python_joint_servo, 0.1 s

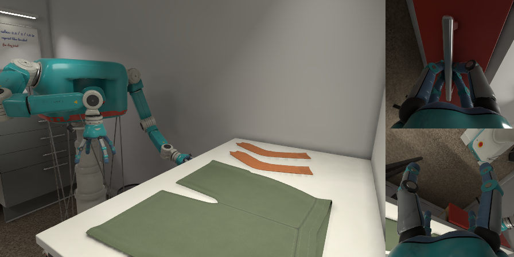R joints 60 41 -58 99 71 -95 -25, 453 -170 875, 0 0 -100, 0 100 0, 126, tips 0 -73 123, 72 0 123, 0 72 123, -72 0 123. L joints 6 18 -23 74 -71 -26 -37, 543 323 704, 95 14 -26, 8 73 68, 0, tips 0 7 119, 5 0 122, 0 -6 122, -3 0 121. Torso joints 452. Base. Camera 1304 -584 1177, -65 73 -21, 75 66 2
right.servo_j([1.048, 0.718, -1.019, 1.736, 1.240, -1.653, -0.441])
right.gripper.move(0.126)
right.move_thumb(0.000, -0.073, 0.123)
right.move_index(0.072, 0.000, 0.123)
right.move_middle(0.000, 0.072, 0.123)
right.move_ring(-0.072, 0.000, 0.123)
left.servo_j([0.113, 0.318, -0.401, 1.297, -1.239, -0.452, -0.639])
left.gripper.move(0.000)
left.move_thumb(0.000, 0.007, 0.119)
left.move_index(0.005, 0.000, 0.122)
left.move_middle(0.000, -0.006, 0.122)
left.move_ring(-0.003, 0.000, 0.121)
torso.move(0.452)
base.move(0.000, 0.000, 0.000)

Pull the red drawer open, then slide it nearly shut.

right.servo_j([1.047, 0.720, -1.018, 1.741, 1.240, -1.653, -0.439])
left.servo_j([0.069, 0.322, -0.407, 1.353, -1.232, -0.467, -0.660])
left.move_thumb(0.000, -0.011, 0.105)
left.move_index(-0.027, 0.000, 0.091)
left.move_middle(0.000, 0.027, 0.090)
left.move_ring(0.027, 0.000, 0.092)
